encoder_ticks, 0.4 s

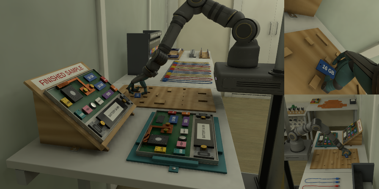R joints 19 55 32 107 -129 26 116, 540 79 771, 0 1 -100, 100 1 0, 23, tips 14 14 91, 13 64 91, 6 36 63. Torso joints 558. Base. Camera 254 1166 1124, 22 -93 -30, -97 -23 -1
2266,2677,2415,3261,576,2347,3368,23,14,14,91,13,64,91,6,36,63,558,0,0,2048

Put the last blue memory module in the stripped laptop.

2263,2689,2413,3255,574,2351,3369,21,14,17,91,13,62,92,6,36,63,558,0,0,2048
